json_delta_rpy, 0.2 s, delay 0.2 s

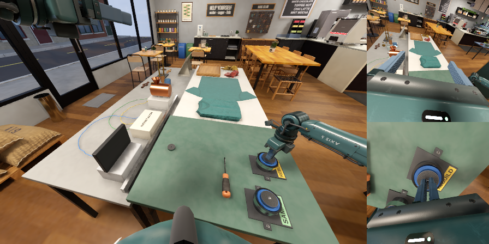R 478 -400 81, 0 1 -100, 44 -90 -1, 7. L 490 176 575, 87 -47 -17, -47 -88 1, 110. Base. Camera 115 0 569, 79 0 -62, 0 -100 0

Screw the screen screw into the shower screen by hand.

{"right": {"rotation": {"roll": 0.1, "pitch": 0.1, "yaw": -12.5}, "grip": 0.00}}
